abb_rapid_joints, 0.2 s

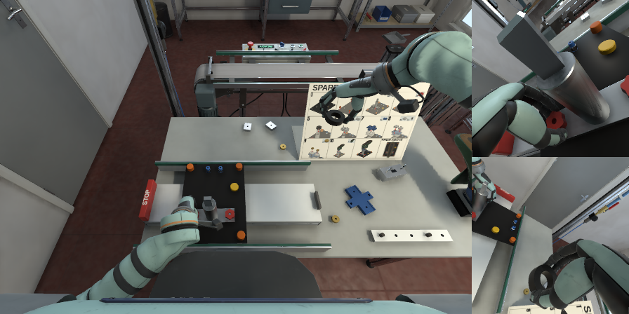R joints 47 72 -38 105 118 -74 -3, 458 -252 342, 0 0 -100, 50 87 0, 38, tips 13 13 104, 18 63 105, 3 64 105. L joints -5 21 -45 123 11 -105 100, 293 127 91, 1 -6 -100, -94 -34 1, 24, tips 13 -20 104, 20 -56 105, 5 -57 105. Torso joints 378. Base. Head 0 54. Camera 74 -2 718, 57 0 -82, 0 -100 0
T_ROB_R: MoveAbsJ [47.0,72.4,-38.3,105.3,118.4,-74.1,-2.9], vmax, fine, tool0;
T_ROB_R: g_MoveTo 38.2;
T_ROB_R: Set_thumb [12.8,12.9,104.4];
T_ROB_R: Set_index [18.0,63.3,105.3];
T_ROB_R: Set_middle [3.4,64.2,105.0];
T_ROB_L: MoveAbsJ [-4.5,21.1,-45.2,122.8,11.3,-104.5,100.3], vmax, fine, tool0;
T_ROB_L: g_MoveTo 24.3;
T_ROB_L: Set_thumb [12.9,-20.0,104.3];
T_ROB_L: Set_index [20.3,-56.4,105.5];
T_ROB_L: Set_middle [5.2,-57.4,104.9];
Set_torso [377.6];
Set_base [0.0,0.0,0.0];
Set_head [0.1,54.3];

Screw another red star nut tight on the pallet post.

T_ROB_R: MoveAbsJ [47.1,72.4,-38.3,105.0,118.6,-74.3,-3.0], vmax, fine, tool0;
T_ROB_R: g_MoveTo 23.5;
T_ROB_R: Set_thumb [14.1,29.9,101.4];
T_ROB_R: Set_index [16.8,52.8,103.3];
T_ROB_R: Set_middle [4.5,57.7,103.3];
T_ROB_L: MoveAbsJ [3.7,38.5,-51.9,126.0,19.4,-84.0,83.9], vmax, fine, tool0;
T_ROB_L: g_MoveTo 9.3;
T_ROB_L: Set_thumb [13.8,-34.6,101.3];
T_ROB_L: Set_index [19.2,-49.0,103.7];
T_ROB_L: Set_middle [5.1,-49.4,102.8];
Set_torso [376.5];
Set_base [-0.1,-0.2,0.0];
